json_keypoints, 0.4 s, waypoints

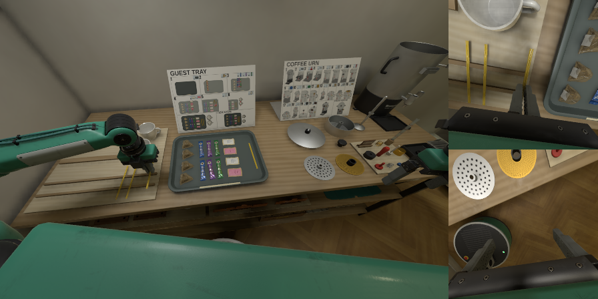R 379 -505 172, -1 0 -100, 0 -100 0, 110. L 409 322 67, 0 1 -100, 21 -98 -1, 5. Base. Camera 129 7 563, 63 6 -77, 9 -100 0
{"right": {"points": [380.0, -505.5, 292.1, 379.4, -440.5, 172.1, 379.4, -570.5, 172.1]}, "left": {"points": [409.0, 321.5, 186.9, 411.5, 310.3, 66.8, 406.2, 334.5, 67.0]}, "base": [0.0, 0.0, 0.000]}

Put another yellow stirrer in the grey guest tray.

{"right": {"points": [379.8, -505.5, 292.2, 379.2, -440.5, 172.2, 379.1, -570.5, 172.2]}, "left": {"points": [418.7, 298.1, 191.3, 420.5, 288.2, 71.3, 416.3, 307.8, 71.3]}}
